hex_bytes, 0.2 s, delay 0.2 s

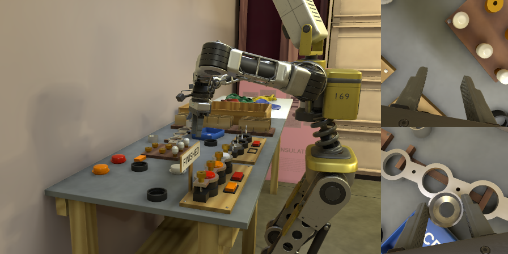R 5 331 1625, -52 83 -22, -40 0 92, 46. L 23 314 1283, -10 99 -3, -29 0 96, 47. Base. Camera 417, 0 22 97, 100 0 0

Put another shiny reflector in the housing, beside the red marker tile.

7315FD7439047D767099A93C80783B801795848929800800800
